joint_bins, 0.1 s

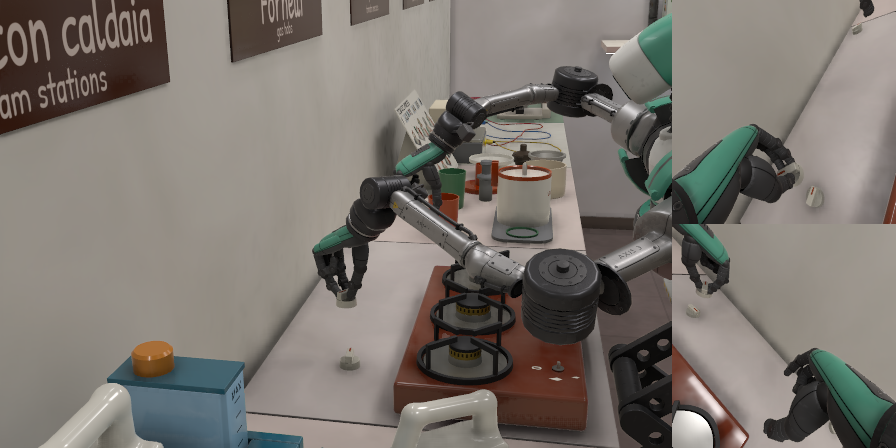R joints 126 55 -106 113 -102 61 -133, 551 -144 189, 0 1 -100, 96 27 0, 46, tips 15 5 124, 14 88 125, 6 43 74, -10 40 66, -22 39 59. L joints 80 44 -59 92 68 -68 10, 626 150 130, 1 -1 -100, -85 52 -1, 7, tips 14 -35 124, 24 -56 126, 6 -57 124, -10 -41 57, -21 -39 53. Torso joints 182. Base. Camera 327 1400 644, 23 -93 -29, -97 -23 -3

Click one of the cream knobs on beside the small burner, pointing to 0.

128 128 128 128 128 128 128 122 128 128 128 128 128 128 128 128 128 128 128 128 128 128 128 126 130 130 141 133 126 126 0 128 128 128 128 128 128 128 128 128 128 128 128 128 128 128 128 128 128 128
